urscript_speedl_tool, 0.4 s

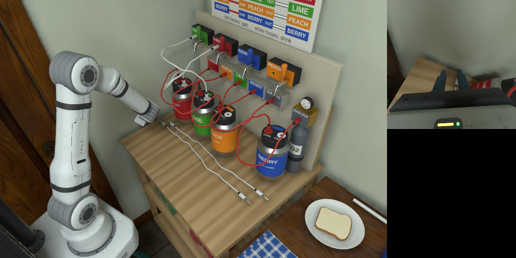R -306 779 986, -35 59 73, 51 -53 68, 26. Base. Camera 966, -6 67 74, 100 9 0

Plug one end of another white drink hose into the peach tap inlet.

speedl(in_tool([-0.139, -0.032, 0.159, 0.09, 0.07, 0.96]), a=5)
rq_move(194)
set_base([0.000, 0.000, 0.000])
